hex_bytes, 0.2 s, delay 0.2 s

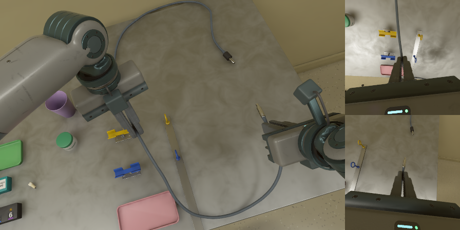R 154 526 201, -14 86 49, 96 0 28, 6. L -149 519 207, 10 98 -19, 87 1 49, 6. Camera 1521, -11 90 42, 99 12 0

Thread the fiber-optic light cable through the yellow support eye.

8E781E8C594D8045D3FFF80F8249477F97FE795FFF
